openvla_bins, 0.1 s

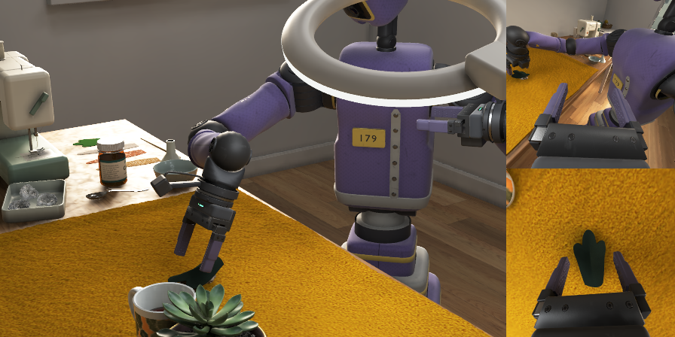R -95 140 1242, -33 94 6, -59 -25 77, 68. L 302 -85 1315, -86 -8 51, 50 -34 80, 68. Camera 596, -2 -94 -33

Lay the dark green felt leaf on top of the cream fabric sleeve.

129 120 126 128 128 128 253 128 128 128 128 128 128 255
